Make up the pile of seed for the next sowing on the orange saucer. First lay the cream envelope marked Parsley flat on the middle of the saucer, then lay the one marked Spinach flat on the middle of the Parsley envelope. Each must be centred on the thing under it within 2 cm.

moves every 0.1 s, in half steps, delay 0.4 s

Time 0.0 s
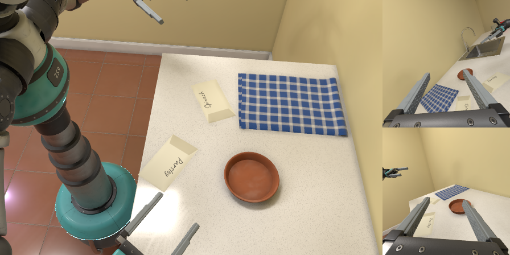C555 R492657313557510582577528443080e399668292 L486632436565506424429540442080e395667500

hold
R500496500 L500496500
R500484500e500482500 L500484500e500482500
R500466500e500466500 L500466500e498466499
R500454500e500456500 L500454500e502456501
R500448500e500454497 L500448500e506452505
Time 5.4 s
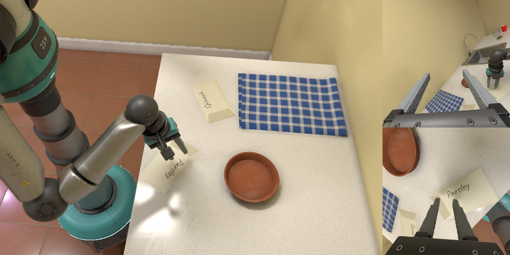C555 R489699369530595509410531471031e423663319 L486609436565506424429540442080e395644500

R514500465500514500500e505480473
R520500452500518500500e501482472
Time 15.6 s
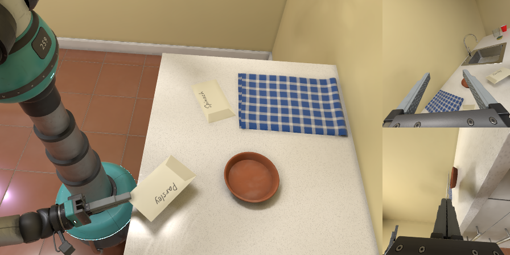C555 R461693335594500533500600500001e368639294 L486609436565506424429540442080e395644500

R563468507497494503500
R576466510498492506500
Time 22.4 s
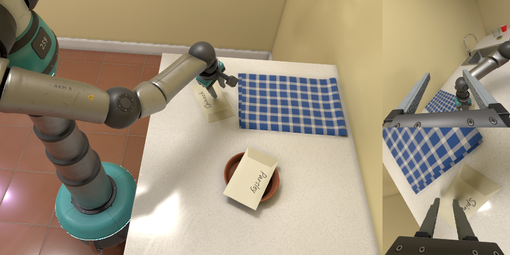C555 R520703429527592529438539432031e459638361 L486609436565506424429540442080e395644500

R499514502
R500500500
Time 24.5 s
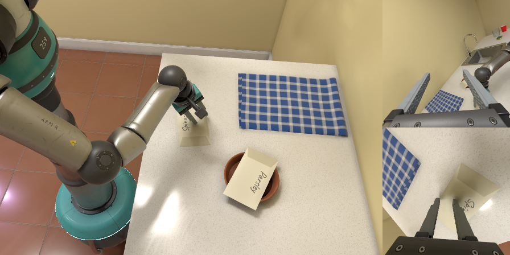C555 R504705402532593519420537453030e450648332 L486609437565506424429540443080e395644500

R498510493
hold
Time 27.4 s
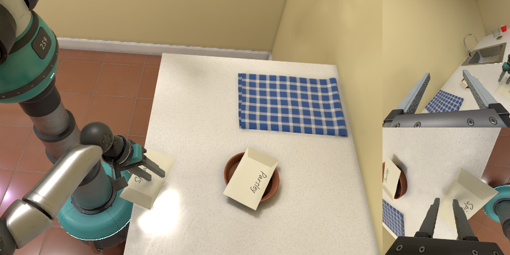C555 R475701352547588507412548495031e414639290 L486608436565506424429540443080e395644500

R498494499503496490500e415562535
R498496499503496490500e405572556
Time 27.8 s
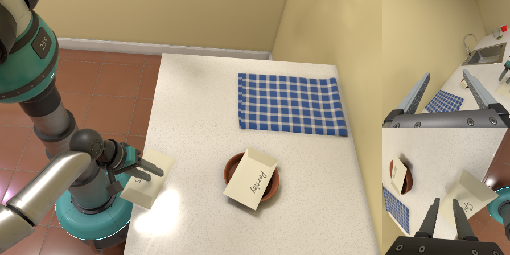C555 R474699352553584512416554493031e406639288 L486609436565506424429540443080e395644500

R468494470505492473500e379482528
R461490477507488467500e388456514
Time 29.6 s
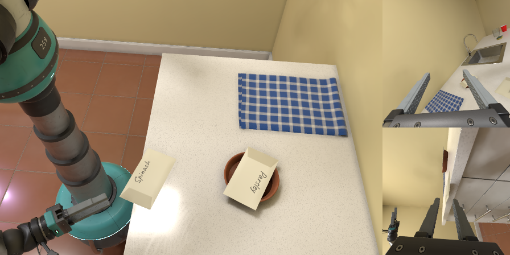C555 R444706338586503550497600499031e366641297 L486609436565506424429540443080e395644500

hold
R502500501500500500495
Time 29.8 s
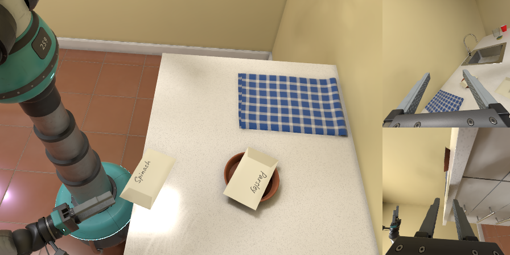C555 R447707340586500551500600500031e369645298 L486609436565506424429540442080e395644500

R515500505e511504496
R526502509500500500495e522506495
R529502509e522508495
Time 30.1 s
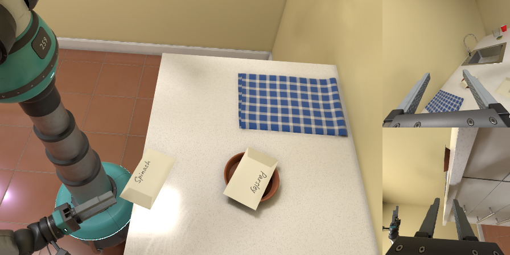C555 R447707340586500551500600500031e370645298 L486609436565506424429540442080e395644500

R525504508499500502497e517506499
R513502506e508504499
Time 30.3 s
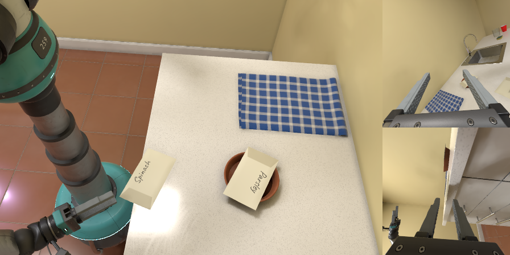C555 R447707341586500551500600500027e370645298 L486609436565506424429540442080e395644500

R504500501e503502500
hold
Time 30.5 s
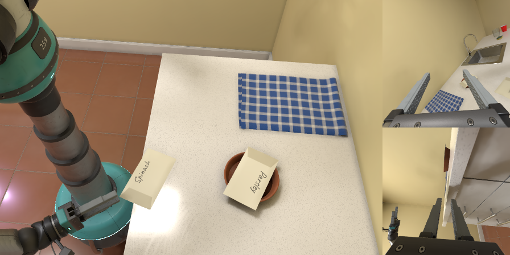C555 R450707342586500551500600500022e373646297 L486609436565506424429540442080e395644500

R500500500500500500495
hold
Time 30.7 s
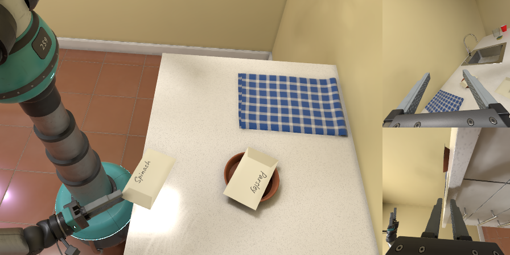C555 R453708343586500551500600500019e375647297 L486609436565506424429540442080e395644500

R500500500500500500496
hold
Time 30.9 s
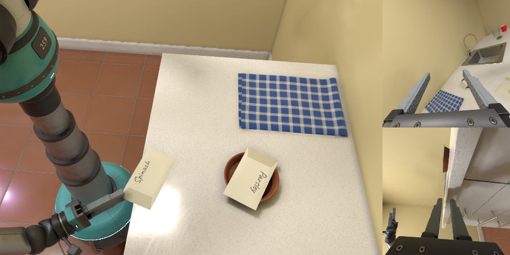C555 R453708343586501551499600500019e375647297 L486609436565506424429540442080e395644500

R500500500500500500497
hold
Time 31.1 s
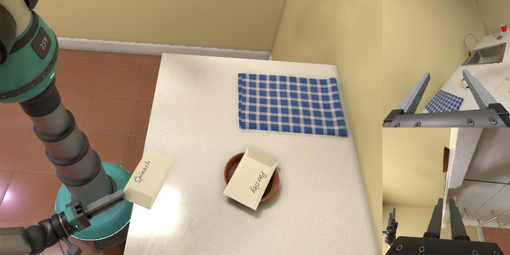C555 R453708343586501551499600500014e375647297 L486609436565506424429540442080e395644500

R500496500500500500497
R500482500e506486487
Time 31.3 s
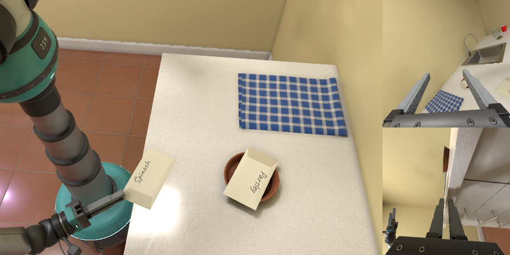C555 R453708343586501551499600500009e375647297 L486609436565506424429540442080e395644500

R502466501e508472475
R509454502e506464471
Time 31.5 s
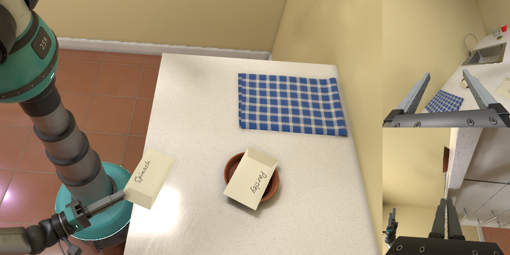C555 R453708343586501551499600500002e375647297 L486609436565506424429540442080e395644500

R516446503
R526450504
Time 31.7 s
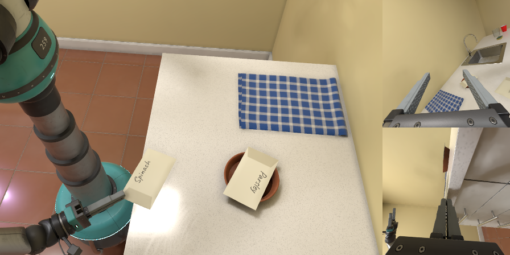C555 R453707343586501551499600500001e375647297 L486609436565506424429540442080e395644500

R530462505
R521478503
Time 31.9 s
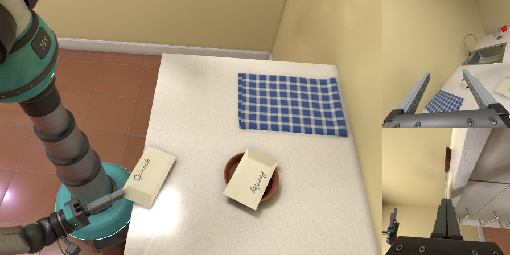C555 R453704343586501551499600500001e376644294 L486609436565506424429540443080e395644500

R507494501501500498500
hold
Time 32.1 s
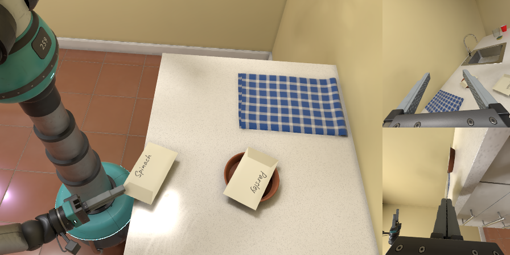C555 R455698343586501551499600500001e376639291 L486609436565506424429540442080e395644500

hold
R521486503499506502500
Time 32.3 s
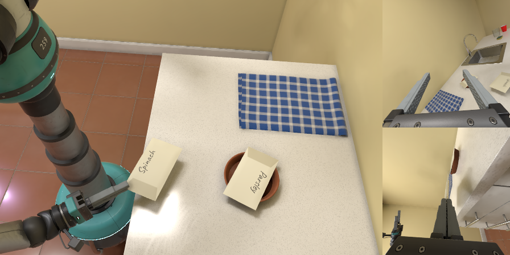C555 R458694344586501551499600500001e377637289 L486609436565506424429540442080e395644500

R549472505499512502500
R571464506499518504500
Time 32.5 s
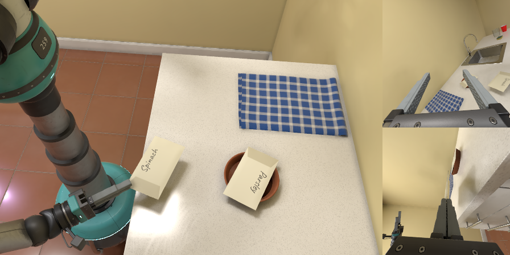C555 R459693344586500551500600500001e378637289 L486609436565506424429540442080e395644500

R587460509498524506500
R599468511498528509500e476568556
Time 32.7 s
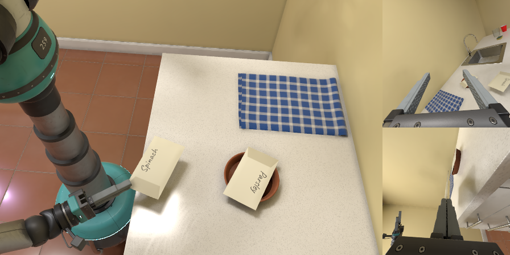C555 R459693344586500551500600500001e378637289 L486609436565506424429540442080e395644500

R600482509498530509500e472598592
R574492506498522506500e483588591
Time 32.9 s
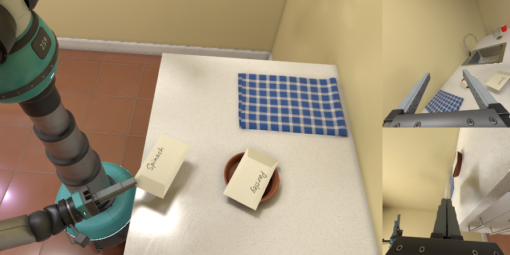C555 R465690344588501547499600499001e378637289 L486609436565506424429540442080e395644500

R547498503499514504500e490564579
R534502503500512503500e492552577
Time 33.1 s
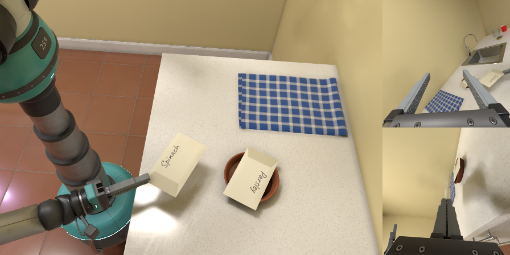C555 R474685345592504539497600499001e377640291 L486609436565506424429540442080e395644500

R531500503500512500500e505540559
R534500503499512502500e522526527
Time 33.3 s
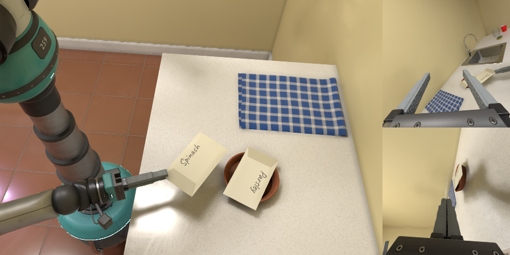C555 R486683346596507529493600499001e374651301 L486609436565506424429540442080e395644500

R536502502499510504500e535512499
R550508503498514506500e561510487
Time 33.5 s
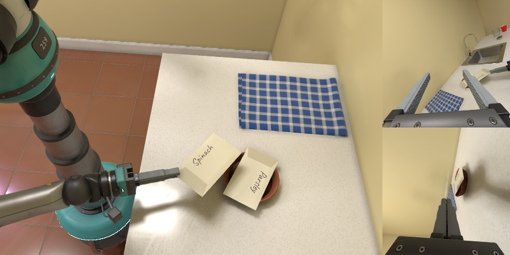C555 R491683347597509524492600499001e373658309 L486609436565506424429540442080e395644500

R574510506496522507500
R579520507498522506500
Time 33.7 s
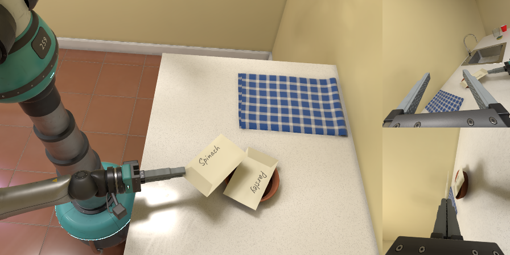C555 R495682347598508519492600499001e373662316 L486609437565506424429540442080e395644500

R564530508499514504500
R546536508500506503500
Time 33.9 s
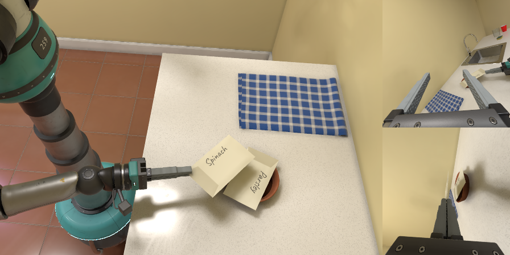C555 R499682347598510515490600500001e377664317 L486609436565506424429540442080e395644500

R534534503
R520524501
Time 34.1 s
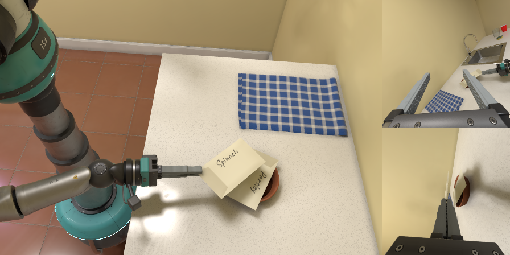C555 R507683348599512507488599499001e387666316 L486609436565506424429540442080e395644500

R507512501
hold
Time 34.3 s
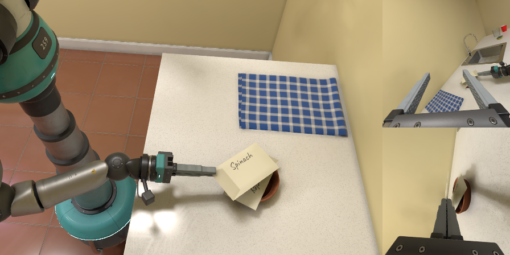C555 R514687349599514501486599499001e394669321 L487609437565506424429540442080e395644500

hold
R500500500
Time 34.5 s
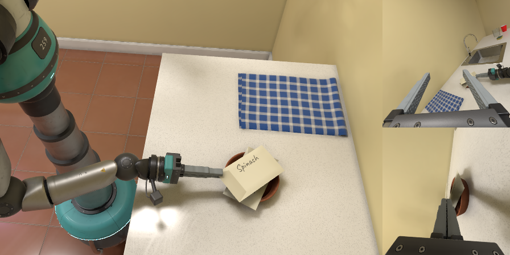C555 R519690350599514501486599500001e397671325 L486609436565506424429540442080e395644500

R500504503
R500508506500500500540
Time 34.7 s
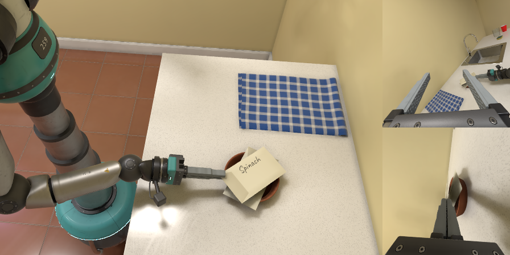C555 R519692350599514501486599500001e398671326 L486609436565506424429540442080e395644500

R500506503500502500540
R500502500500502500540
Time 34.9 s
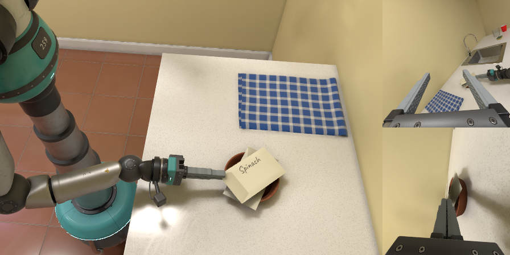C555 R519692350599514501486599500001e398671326 L486609436565506424429540442080e395644500

R500500500500500500540
R500500500500500500540
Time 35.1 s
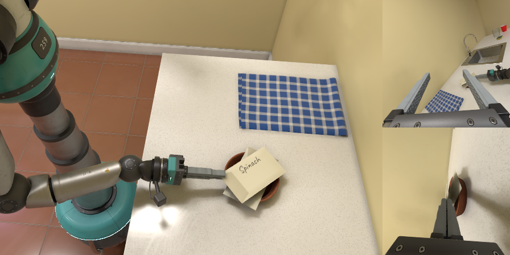C555 R520693350599514501486599500001e398671327 L486609436565506424429540442080e395644500

R500500500500500500540
R500500500500500500535
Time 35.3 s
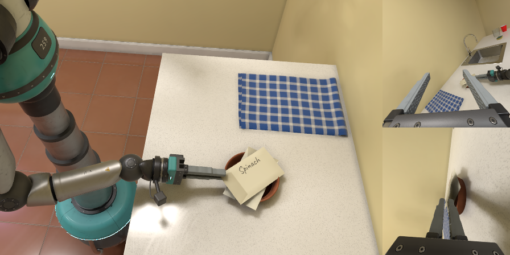C555 R520693351599514500486599500014e398672328 L486609436565506424429540442080e395644500

hold
hold
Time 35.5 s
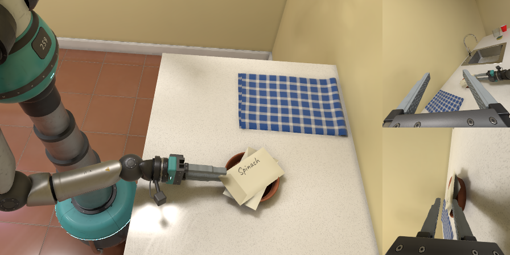C555 R520693351599514500486599500032e398672328 L486609436565506424429540442080e395644500

hold
R497500500
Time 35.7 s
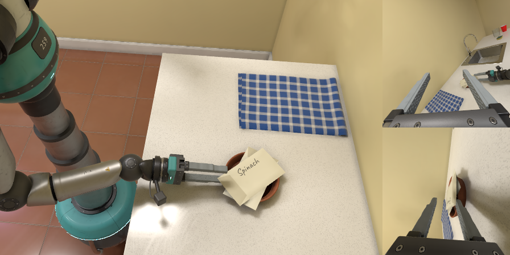C555 R520693351599514500486599500050e398672328 L486609436565506424429540442080e395644500

R482500500
R462498499
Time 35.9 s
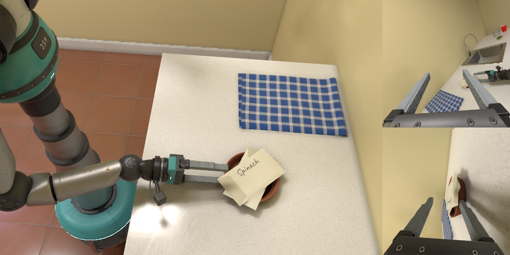C555 R520693351599514500486599500068e398672328 L486609436565506424429540442080e395644500

R446490498499500504500
R440476499499500510500
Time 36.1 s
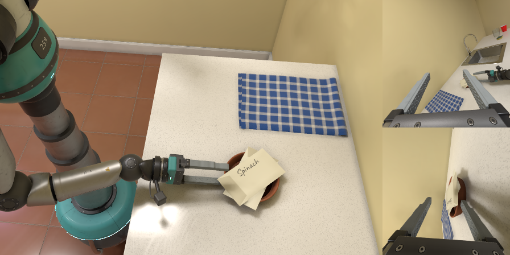C555 R520693351599514500486599500072e398672328 L486609436565506424429540442080e395644500

R448456500500500518500e493458413
R459442502501500530500
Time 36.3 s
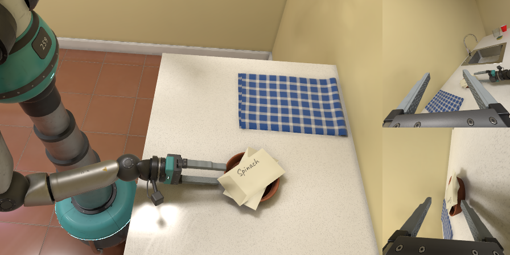C555 R517693351599514500486599500072e396672328 L487609436565506424429540442080e395644500

R467440501500500534500
R468444504500500531500
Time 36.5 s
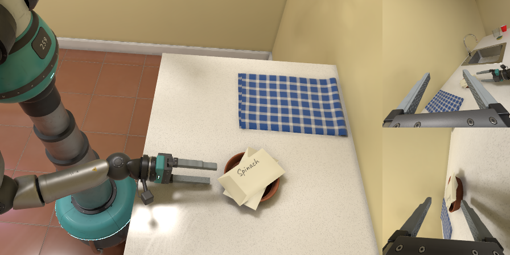C555 R510691350599517500483599500072e391671325 L486609436565506424429540442080e395644500

R473454503500500524500
R480466502500498518500
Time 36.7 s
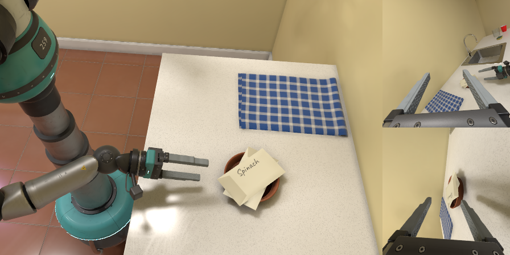C555 R505686350597525500475597500072e390666316 L486609436565506424429540442080e395644500

R490482499
R498494499
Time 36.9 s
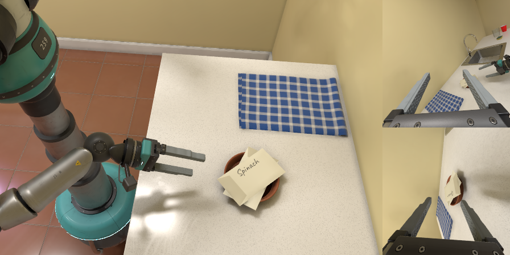C555 R501679350593537500463593500072e393661307 L486609436565506424429540442080e395644500

hold
hold
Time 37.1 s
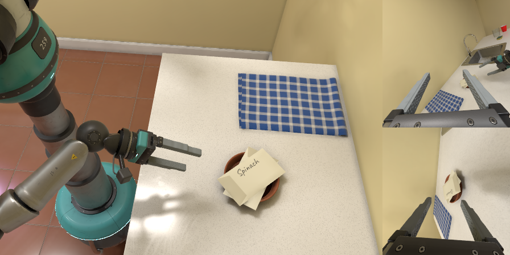C555 R498674351589545500455589500072e397658303 L486609436565506424429540442080e395644500

hold
hold
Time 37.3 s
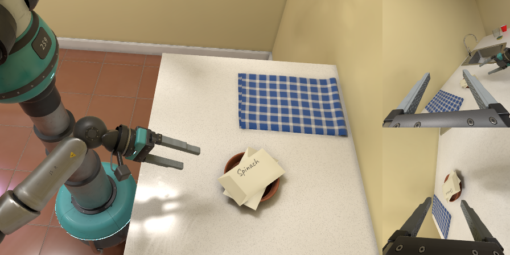C555 R497673350588547501453588499072e398657302 L486609436565506424429540442080e395644500

hold
hold
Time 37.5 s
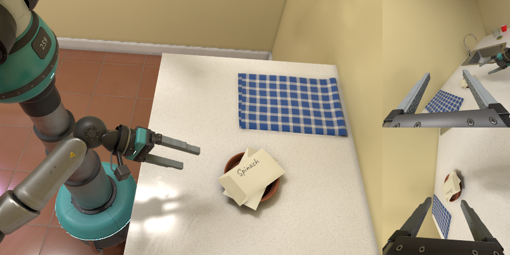C555 R497673350588547501453588499072e398657302 L486609436565506424429540442080e395644500

hold
hold
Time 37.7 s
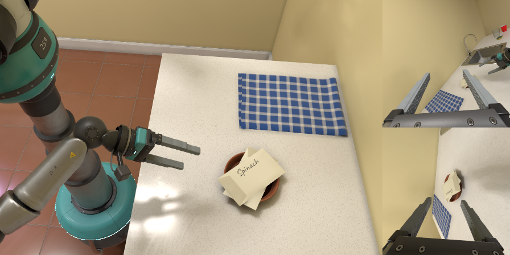C555 R498673350588547501453588499072e398657302 L486609436565506424429540442080e395644500

hold
hold
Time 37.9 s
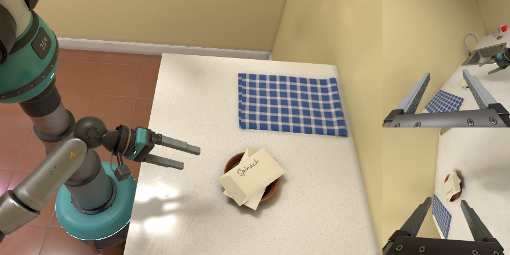C555 R498673350588547501453588499072e398657302 L486609436565506424429540442080e395644500

done
